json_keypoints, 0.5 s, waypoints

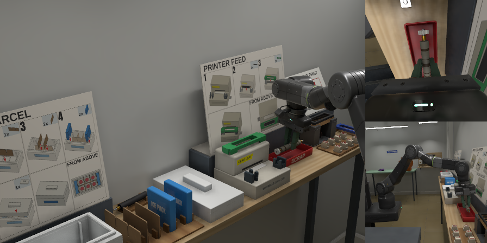R 634 -403 57, 11 -2 -99, 98 -15 11, 19. Camera -147 1123 780, 60 -71 -35, -77 -64 -1
{"arm": {"points": [621.3, -400.5, 176.5, 615.1, -400.1, 55.1, 653.3, -405.8, 59.3]}}

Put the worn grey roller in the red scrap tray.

{"arm": {"points": [624.0, -401.7, 141.1, 626.2, -402.2, 20.7, 646.0, -404.9, 22.7]}}
